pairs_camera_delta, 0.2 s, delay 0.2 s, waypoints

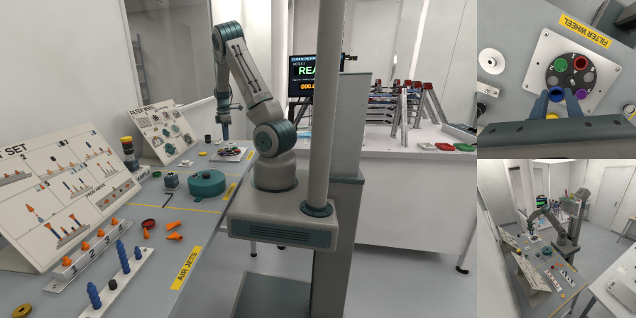R -66 -115 1240, 6 93 35, 27 33 -91, 29. Base. Camera 420, -5 -93 -35

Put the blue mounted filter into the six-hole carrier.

position x=+5 y=+28 z=+20 rotation rx=+0.5 ry=-0.2 rz=+0.4 grip=-4 | base forward=+0 left=+0 turn_left=+0.0
